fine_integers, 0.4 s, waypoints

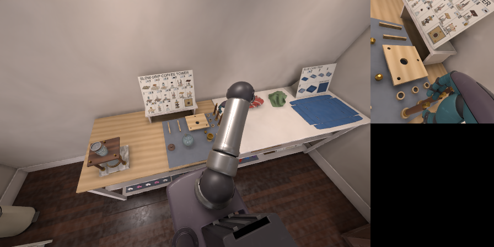R 542 -373 178, 0 0 -100, 85 53 0, 26, tips 15 26 124, 23 67 126, 7 68 125, -10 40 65, -21 39 59. Base. Camera 13 128 920, 57 -19 -80, -32 -95 0
54227,-37282,17847,-15160,-27491,-3,2647,1538,2607,12389,2340,6702,12559,652,6807,12524,-996,4011,6542,-2132,3922,5907,0,0,0

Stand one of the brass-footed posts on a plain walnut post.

54338,-37316,11883,-15154,-27505,-4,2349,1525,2671,12391,2339,6653,12560,652,6625,12526,-995,4008,6636,-2144,3922,6003,-10,23,0
